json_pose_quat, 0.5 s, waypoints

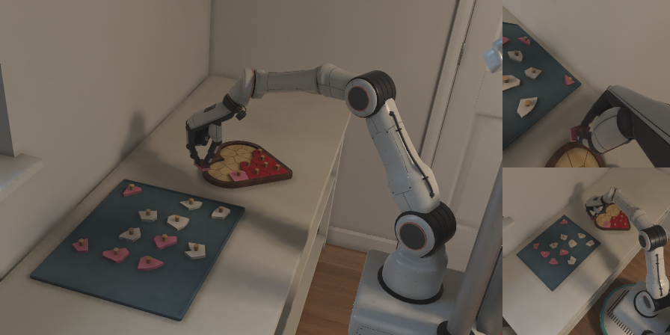R 744 -222 863, 0 2 -100, 98 22 1, 0, tips 21 51 177, 23 82 178, 9 63 92, -14 60 82, -31 59 74. Base. Camera 159 1271 1775, 24 -83 -50, -95 -31 7
{"arm": {"position": [0.744, -0.222, 0.863], "rotation": [0.005, -0.625, -0.780, -0.007], "gripper": 0.000, "thumb": [0.021, 0.051, 0.177], "index": [0.023, 0.082, 0.178], "middle": [0.009, 0.063, 0.092], "ring": [-0.014, 0.060, 0.082], "little": [-0.031, 0.059, 0.074]}, "base": [0.000, 0.000, 0.000]}

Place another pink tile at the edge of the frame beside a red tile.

{"arm": {"position": [0.687, -0.409, 0.863], "rotation": [0.009, -0.574, -0.819, -0.006], "thumb": [0.022, 0.058, 0.175], "index": [0.024, 0.076, 0.177], "middle": [0.009, 0.063, 0.091], "ring": [-0.015, 0.060, 0.081], "little": [-0.030, 0.059, 0.075]}}
